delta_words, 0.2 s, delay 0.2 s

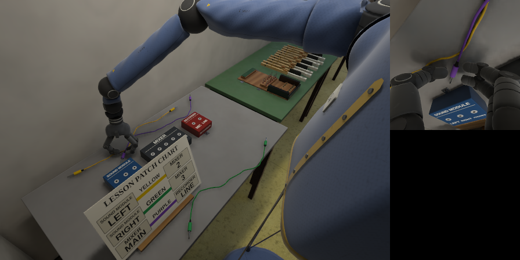R -325 863 735, 3 98 -18, 99 0 16, 27, tips 0 -26 158, 15 24 160, -15 24 160. Base. Camera 1665, 2 69 73, 100 -4 0

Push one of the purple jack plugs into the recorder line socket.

R right 1 down 18 ccw 1 close 1t500500500i500500500m500500500 B500500500
